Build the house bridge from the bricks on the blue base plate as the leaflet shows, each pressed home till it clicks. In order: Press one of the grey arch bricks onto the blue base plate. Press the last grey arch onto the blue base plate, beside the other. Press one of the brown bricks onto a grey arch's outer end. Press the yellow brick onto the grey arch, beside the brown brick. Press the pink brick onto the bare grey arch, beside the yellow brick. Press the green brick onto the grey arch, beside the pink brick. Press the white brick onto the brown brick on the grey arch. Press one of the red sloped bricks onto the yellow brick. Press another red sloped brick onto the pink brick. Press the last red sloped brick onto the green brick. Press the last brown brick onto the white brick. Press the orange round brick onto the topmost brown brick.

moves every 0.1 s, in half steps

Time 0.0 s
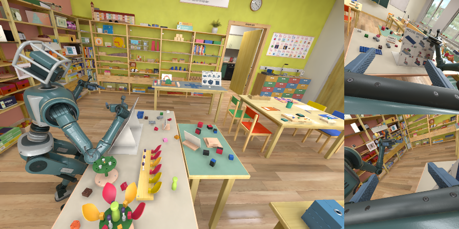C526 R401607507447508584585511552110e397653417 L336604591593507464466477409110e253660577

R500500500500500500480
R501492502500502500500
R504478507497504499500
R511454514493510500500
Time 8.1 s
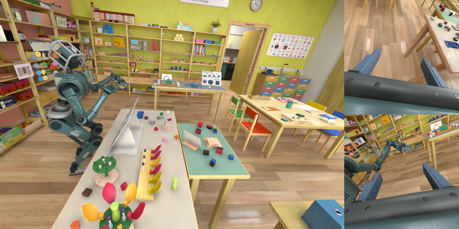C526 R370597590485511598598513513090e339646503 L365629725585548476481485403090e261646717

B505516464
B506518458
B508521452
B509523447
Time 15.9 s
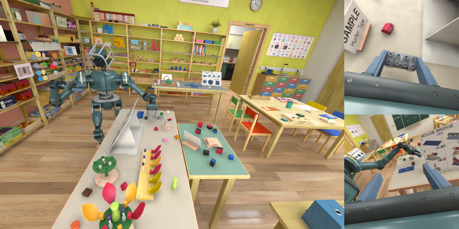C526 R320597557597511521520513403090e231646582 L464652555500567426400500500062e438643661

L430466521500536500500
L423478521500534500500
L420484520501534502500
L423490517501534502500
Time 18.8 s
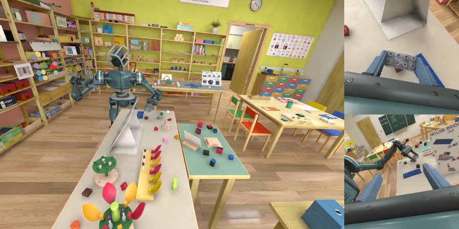C526 R338597591599511503502513401090e254646630 L452645575456567441420500560062e473644673

B487538479
B487538478
B487537479
B488536480
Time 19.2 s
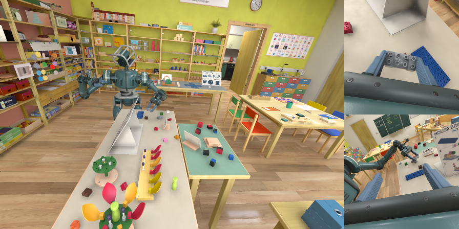C526 R346597602599511497495513401090e265646646 L458645578452567444424500565062e486644675

B488535481
B489533481
B489531482
B490529484
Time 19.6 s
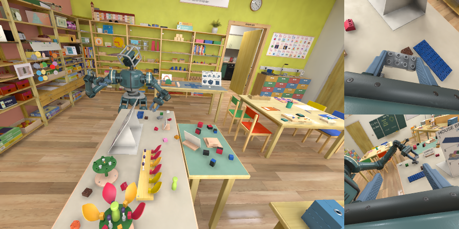C526 R353597611599511491490513401090e275646660 L464645581449567447428500569062e498644676

B491527485
B492525486
B492522487
B493519489
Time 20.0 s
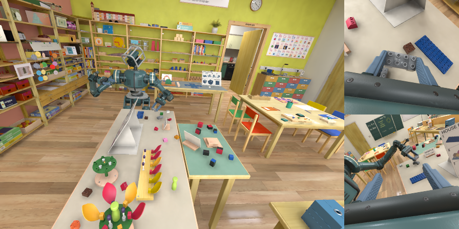C526 R359597617598511487485513402090e284646670 L469645583446567449431500572062e507644677

B494515491
B496512493
B497509495
B498506497
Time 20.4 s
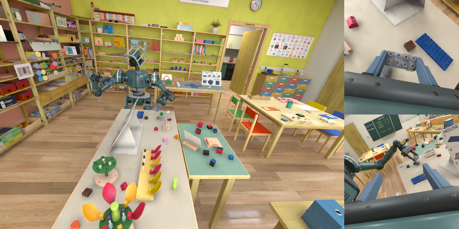C526 R362597620598511485484513402090e288646675 L471645583445567450432500574062e511644677

hold
hold
hold
hold
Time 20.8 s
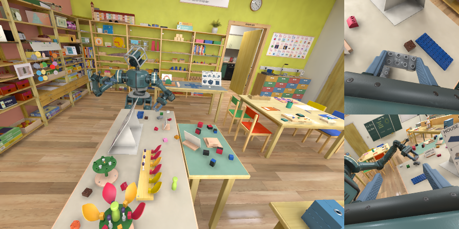C526 R362597620598511485483513402090e288646676 L471645583445567450433500574062e512644677

L490502499500506500500
L477506501500512500500
L458512501500522500500
L443516504500530500500
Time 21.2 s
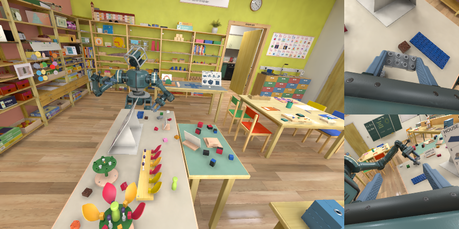C526 R362597621598511485483513402090e288646676 L466646584441567455440500580062e510644674

L432518506500536500500
L429520505500538500500
L429522505500538500500
L432522506500536500500
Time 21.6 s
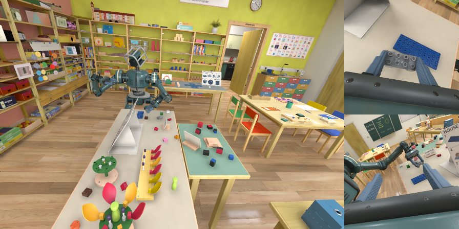C526 R362597620598511485483513402090e288646676 L449651585430567476468500595062e503644666

L439522506500534500500
L444522505500532500500
L459518503500524500500
L475512502500516500500
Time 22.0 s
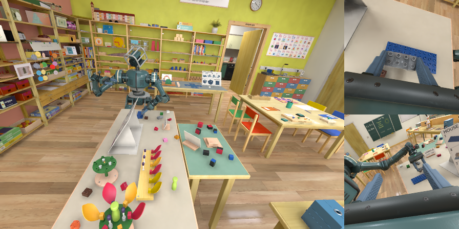C526 R362597620598511485483513402090e288646676 L438656585426567492489500599062e495644660

L488506500
hold
L500500500500500500500
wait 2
L494504499
L487512499
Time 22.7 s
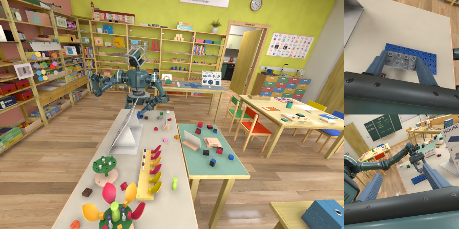C526 R362597620598511485483513402090e288646676 L436657585426567493491500600062e494643659

L478520500500502500500e483512499
L473522499e477514498
L476520499
L483514499
